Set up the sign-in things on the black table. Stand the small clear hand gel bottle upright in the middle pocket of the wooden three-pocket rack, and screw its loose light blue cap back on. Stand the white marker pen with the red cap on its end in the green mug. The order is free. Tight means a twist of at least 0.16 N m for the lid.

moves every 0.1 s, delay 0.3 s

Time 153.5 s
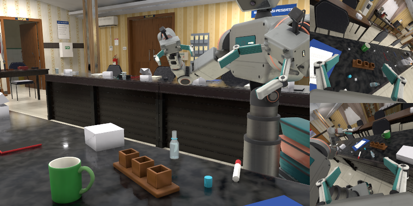C510 R527506579511540409403526500144e551536694 L550514419415552489465461585144e657547429

hold
R500497500e501494503 L500497500
R501490500e502481508 L500490500e504488499
R501480500500500501500e504467511 L501480500e507477498
R501471500e504457512 L501472500e508468497
R500466500e503453511 L501466500e506463495
R499467500e502455509 L500467500e505463495
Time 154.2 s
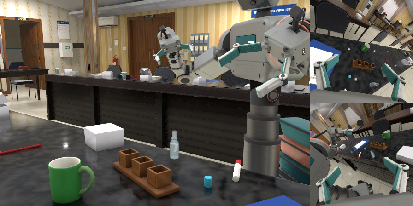C510 R527505579511540409403526500144e551534695 L550513419415552489465461585144e658546429

R499471500500500499500e503460507 L499471500e504467497
R499474501e503464506 L499474500e504469499
R500474501e503465506 L499474500e503470500
R499477500e504466507 L500477500e504472502
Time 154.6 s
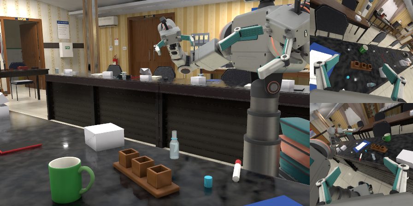C510 R527494579511540409403525500144e552520698 L550502419415552489465461585144e659535427

R499483500e504472507 L500483500e505478504
Re503482505
hold
hold
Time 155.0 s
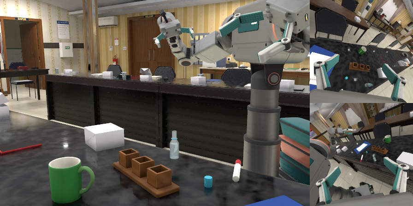C510 R527486579511540409403526500144e553508700 L550494419415552489465461585144e661525427

hold
L495506507500500499460
L487514512500501498460
L472523514499503495460
R500500500 L459529512499505493460
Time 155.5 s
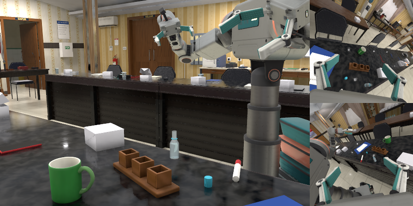C510 R527485579511540409403526500144e554503701 L550493419415552489465461585144e662522428

L450533509498507490460
L445536507498508488500
L445538510497509487500
L447539515497510486500
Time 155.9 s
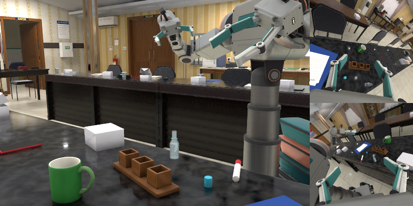C510 R527484579511540409403526500144e554503701 L543499423417555491465463586089e659520425

L452541523496510486500
L460541530495510486500
L472538534495509487500
L483533536496508489500
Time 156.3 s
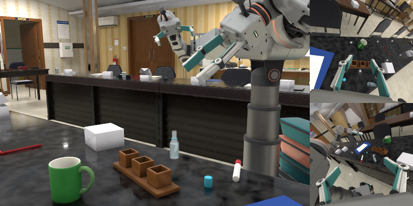C510 R527484579511540409403526500144e554503701 L523512428427568498470471591064e643503412

L491529536496507490500
L498529541496507490500e460402496
L504530547496507490500e450404506
L509532557497508489500e443425513
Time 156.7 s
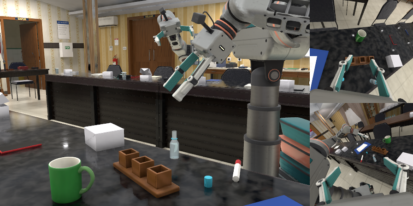C510 R527485579511540409403526500144e554503701 L514523438436577500475480595064e633487407

L513532562497508490500
L516530563497508490500
L519529563496508491500
L521528562496507491500
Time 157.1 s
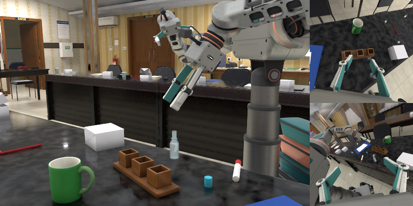C510 R527484579511540409403526500144e554503701 L515533452445584499480487597064e619456407

L522530561496507491500
L519533556497506492500
L516536549497506493500
L508535535498504495500
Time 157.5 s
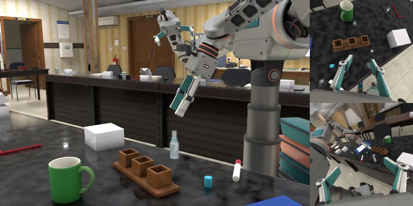C510 R527484579511540409403526500144e554503701 L522543474455590499487495599064e592442418

L501531521
L497521510
hold
hold
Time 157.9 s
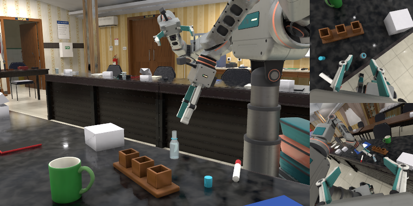C510 R527484579511540409403526500144e554503701 L526553488462592497492500600064e576442427

hold
hold
hold
L497508499500501500494
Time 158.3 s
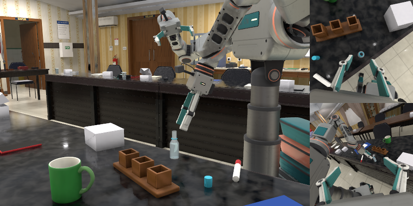C510 R527484579511540409403526500144e554503701 L526559491463593497493500600064e571446430

L493517499
L489529498e484515508
L486535498e477510516
L487533498e473502525
L489527499e475496526
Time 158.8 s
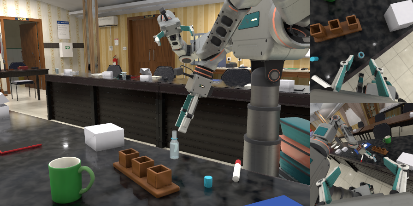C510 R527484579511540409403526500144e554503701 L524562490463593498494500600058e571447430

L493519499e480495523
L495513499e486496517
hold
hold
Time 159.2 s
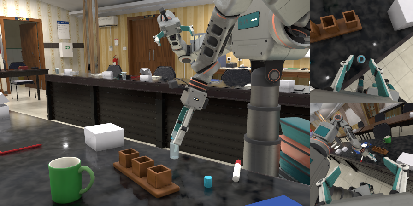C510 R527485579511540409403526500144e554504701 L520572490463593498494500600058e563449437

hold
L500500500500500500460
L500500500500500500460
L500500500500500500460
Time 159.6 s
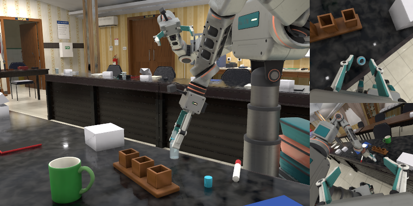C510 R527484579511540409403526500144e554504701 L519575490463593498494500600058e559448441

hold
L500500500500500500460
L500500500500500500490
L500500500500500500490
L500500500500500500490
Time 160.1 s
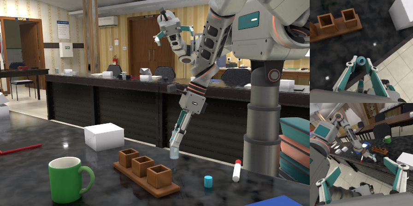C510 R527484579511540409403526500144e554504701 L519575490463593498494500600031e559448441

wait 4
R499507491500500500460 L500488500500499500500e507496494
R497516482500500501460 L500475499500496500500e513488490
R495528469500500502460 L498459497500490500500
R493536459500501503460 L496450492500483500500
R492541453500501504460 L490449484500478499500
R491544450500502505462 L485454476500476499500
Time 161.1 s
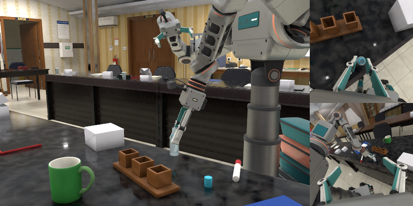C510 R527487575511540409403525500131e553504700 L519570490463593497492500600031e561447439

R491545449500502505500 L483466472500479499500
R491546448500502506500 L484478473500485500500
R490546448500501506500 L489488481
R491545448500501506500 L494495490499496500500
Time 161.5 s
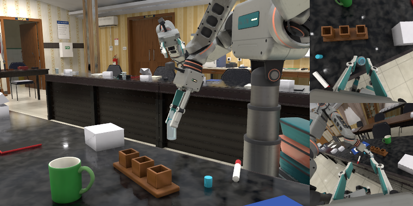C510 R523502558508540409402521500064e548513688 L515553483465593488466500594031e569435437

R491545448500502506500
R491546448500502506500
R491546448500502506500
R491546448500502506500
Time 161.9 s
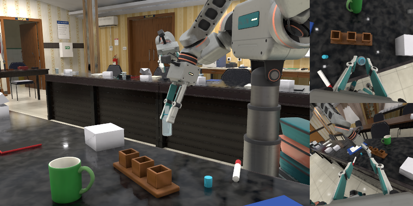C510 R520517541505540409401515501064e545520675 L512550478466593485459500591031e571434436

R491546448500502506500
R490546448500502505500
R490546448500502505500
R491544447500502506500
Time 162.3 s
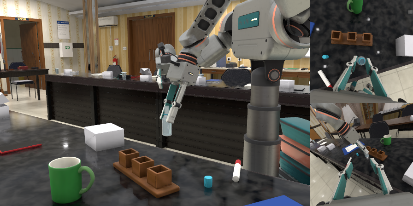C510 R517532524501541409400509502064e544527661 L512550478466593484459500591031e570434437

R492542447500502506500
R494537449
R495529457500501503500
R496521466
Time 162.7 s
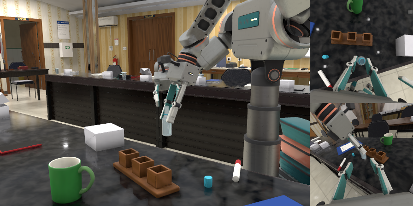C510 R514545509499540409400504503064e545531649 L512550479466593484459501591031e570434437

R498512480
R499506490
hold
hold
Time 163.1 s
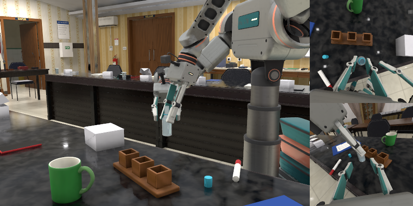C510 R512555495497540409400501503064e547533632 L512550478466593484459500591031e570434437

R499500500
hold
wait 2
R499499500
hold
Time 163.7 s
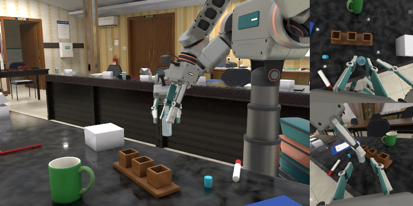C510 R512555494496540409400500504064e547533631 L512550479466593485459500591031e570434437

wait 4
Re493493504
R500500500500500500492e488488505
R500503494e489488499
R500507486
R501511476501500500500
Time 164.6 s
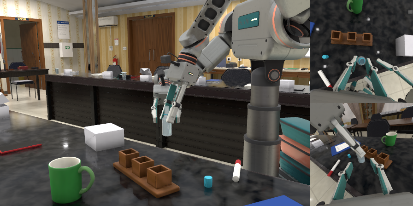C510 R512555494496540409400500504064e545531632 L512550479466593485459500591031e570434437

R500514469
R500515469501501501500
R500513473500501501500
R500509480
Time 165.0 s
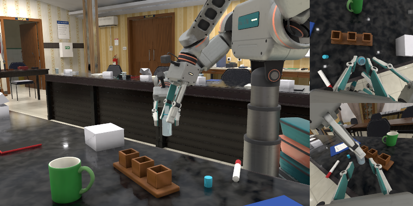C510 R512557489497541409400500504056e544530629 L512550479466593484459500591031e571434437

R500506487
R499503493
hold
R500501499
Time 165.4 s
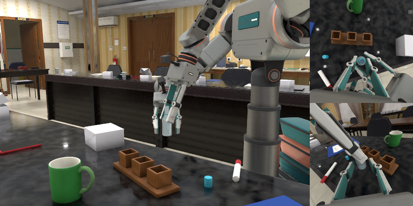C510 R511561481496541409400500504056e546529619 L512550479466593484459500591031e570434437

R500500500500500500460
R500500500500500500460
R500500500500500500460
R500500500500500500460
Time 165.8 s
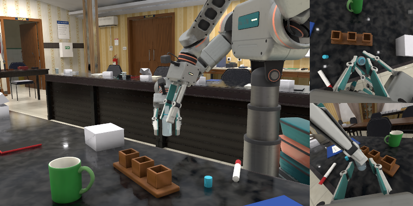C510 R511562479496541409400500505056e547529617 L512550478466593485459500591031e571434437

R500500500500500500490
R500500500500500500490
R500500500500500500490
hold
hold
hold
hold
L500500500500500500525
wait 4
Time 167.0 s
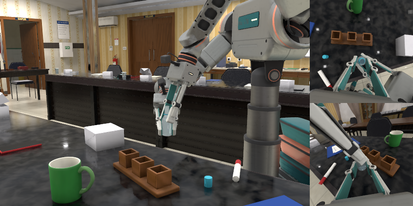C510 R511562479496541409400500505031e547529617 L512550479466593485459500591031e571434437

hold
L500496500
L500486500e509498493
L500472499e517494489
L501457498501498499500e524486489
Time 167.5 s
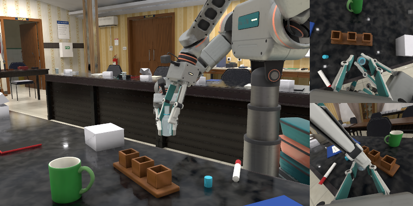C510 R511562479496541409400500505031e547529617 L512550479466593485459500591056e571434437

L505450492501495498500e530480489
L513453480503489496500e537481486
L522467466504485494500e541490480
L529489454505482492500e541503474
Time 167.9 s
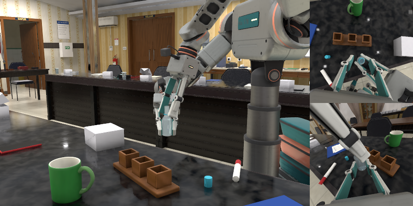C510 R511562479496541409400500505031e547529617 L512543478466593485459500591056e575432434

L532507448505480492500e538515471
L533519446506479492500
L533524446506479492500
L533526446506480493500
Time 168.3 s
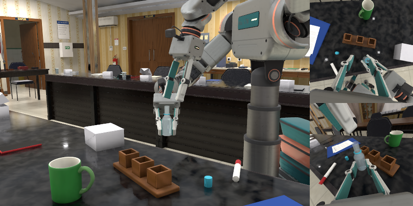C510 R511562480496541409400500505031e547529617 L518531469473595484446499584056e588428427

L532530448506480493500
L529536453507480493500
L525545460507480494500e517529486
L518555472508480494500
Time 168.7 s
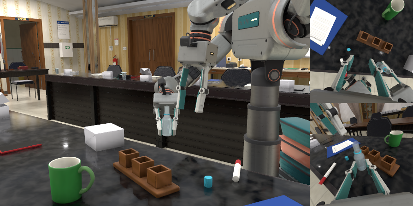C510 R511562479496541409400500505031e547529617 L528537451485598487428499570056e600436417

L512561482507480495500
L506562491507482496500
L503557497505485498500
L501547499504491499500
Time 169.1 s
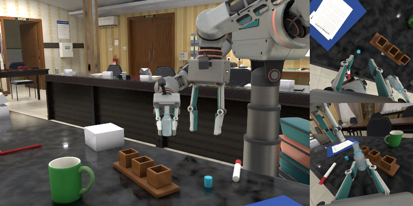C510 R511562479496541409400500505031e547529617 L536553437496600494413499550056e606448411

L500533500502495500500
L499518501
hold
hold
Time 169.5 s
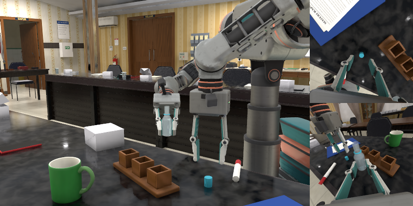C510 R511562479496541409400500505031e547529617 L538570435500600499407500536056e601454411

L500501500
hold
L500501500500500500490
L500507500
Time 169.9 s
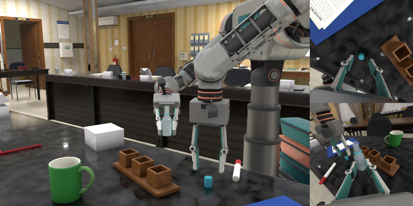C510 R511562479496541409400500505031e547529617 L537574435500600500406500534056e599456412

L500516500
L500522500e482502506
L500523499e479498508
L500518499e481496508
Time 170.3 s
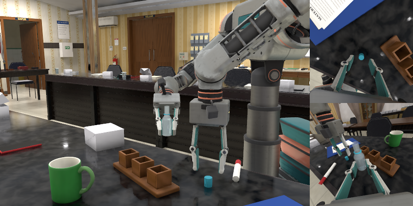C510 R511562479496541409400500505031e547529617 L538576435500600500406500534049e597457412

L500513500e484498507
L500508500e491498504
hold
hold
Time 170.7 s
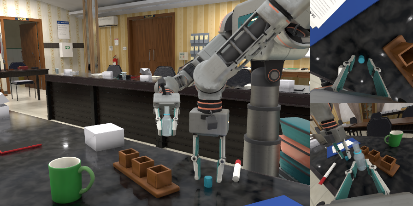C510 R511562479496541409400500505031e547529617 L538582435500600500406500534046e592456414

L500500500499500501460
L500500500499500500460
L499500500500501500460
L499500500500501500477
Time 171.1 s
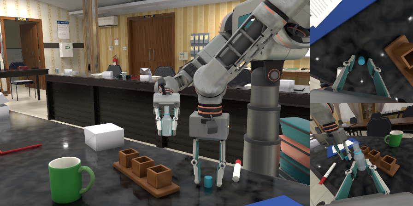C510 R511562479496541409400500505031e547529617 L538584435500600500406500534046e590456415

hold
hold
L500487501500499500500
L499474502500497500500
